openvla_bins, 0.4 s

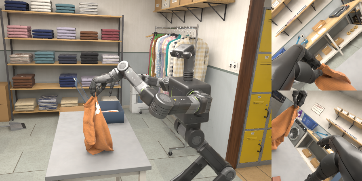R -217 9 1611, -37 90 -24, -47 -40 -79, 96, tips 15 -12 123, 21 106 124, 4 106 125, -13 107 122, -28 104 102. L -228 18 1267, -38 90 23, 93 36 13, 0, tips 15 -36 124, 22 -51 126, 4 -51 127, -12 -47 122, -27 -49 110. Base. Camera 713, 4 -97 -26

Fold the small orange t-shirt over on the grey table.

130 117 123 122 129 134 255 128 128 128 128 128 128 128 128 128 128 128 128 128 128 128 133 103 122 127 129 138 0 128 128 128 128 128 128 128 128 128 128 128 128 128 128 128 128 128 128
